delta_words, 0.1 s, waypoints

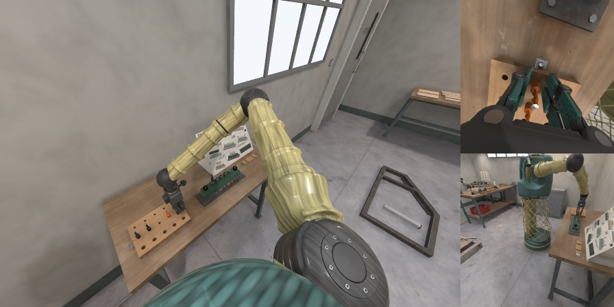R -274 742 441, 0 100 -1, 68 -1 -73, 31. Base. Camera 1607, 0 64 77, 100 0 0

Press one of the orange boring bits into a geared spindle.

R right 1 cw 1 B500500500
